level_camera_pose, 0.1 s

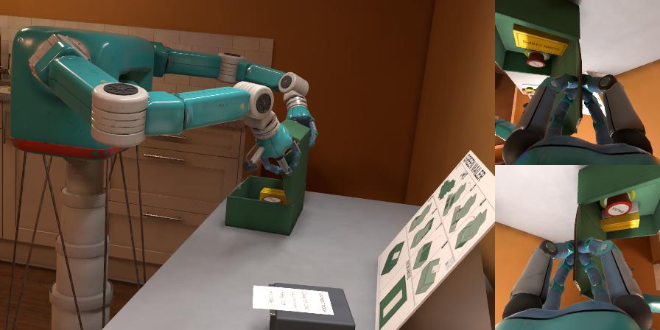R 115 264 1249, 46 74 50, -21 -46 86, 4, tips 0 -8 123, 8 0 122, 0 9 123, -7 0 122. L 182 265 1544, 16 75 -64, 57 46 68, 3, tips 0 10 123, 6 0 123, 0 -7 123, -10 0 121. Base. Camera 433, 2 21 98, 100 -9 0
R529566562546574550479454586004t500500500i500500500m500500500r500500500 L545566636516575436557546568003t500500500i500500500m500500500r500500500 B500500500

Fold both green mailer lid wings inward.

R527566565553572544502447585000t500513492i484500490m500478485r518500488 L542566635526573437537553577000t500486492i482500487m500520486r513500493
